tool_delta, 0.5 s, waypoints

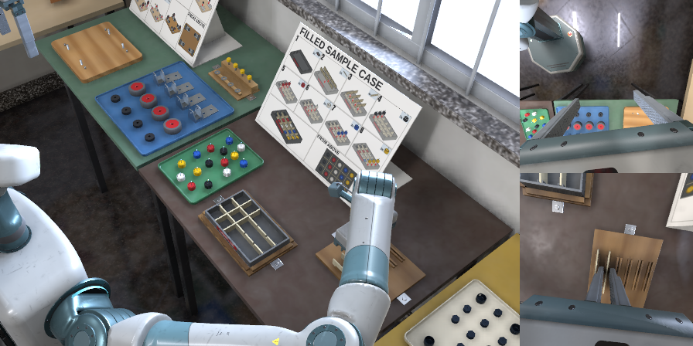R 207 1063 691, 0 100 1, 80 -1 60, 15. L -605 816 1198, 0 100 0, -70 0 71, 128. Base. Camera 1093, 0 74 68, 100 1 0

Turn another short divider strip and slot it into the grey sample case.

R500500500501501500485 L500500500500500500500 B500500500
